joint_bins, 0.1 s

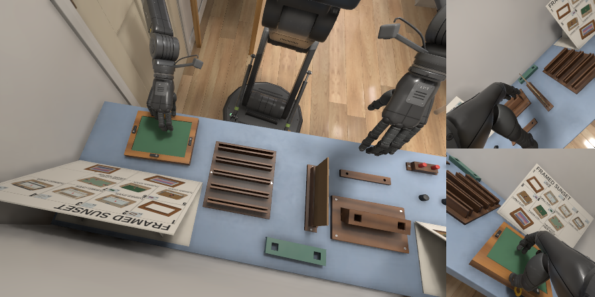R joints 18 59 -39 109 26 -38 39, 478 -286 807, 23 6 -97, 95 21 24, 50, tips 15 14 124, 24 79 125, 7 79 125, -10 40 66, -21 39 60. L joints 35 51 -22 135 45 -102 47, 398 246 993, 0 0 -100, -100 0 0, 96, tips 15 12 123, 21 -106 124, 4 -106 125, -13 -107 122, -28 -104 102. Torso joints 309. Base. Camera 735 -5 1446, -33 -12 -94, -35 94 1

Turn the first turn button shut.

131 128 128 130 130 124 127 132 128 128 128 128 128 128 128 128 128 128 128 128 128 128 128 128 128 128 128 128 128 128 255 128 128 128 128 128 128 128 128 128 128 128 128 128 128 128 128 128 128 128
